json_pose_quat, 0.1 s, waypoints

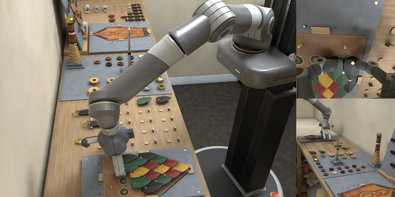R 664 201 27, -16 -6 -98, -21 -97 9, 37, tips 0 -29 152, 30 125 157, 0 32 159, -30 124 157. Base. Camera 865 952 861, -30 -75 -59, -93 36 2
{"arm": {"position": [0.664, 0.201, 0.027], "rotation": [0.037, 0.990, -0.110, -0.079], "gripper": 0.037, "thumb": [0.000, -0.029, 0.152], "index": [0.030, 0.125, 0.157], "middle": [0.000, 0.032, 0.159], "ring": [-0.030, 0.124, 0.157]}, "base": [0.000, 0.000, 0.000]}

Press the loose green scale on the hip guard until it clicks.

{"arm": {"position": [0.662, 0.197, 0.013], "rotation": [0.051, 0.989, -0.111, -0.080], "gripper": 0.044, "thumb": [0.000, -0.038, 0.163], "index": [0.030, 0.124, 0.157], "middle": [0.000, 0.030, 0.160]}, "base": [0.000, 0.000, -0.001]}
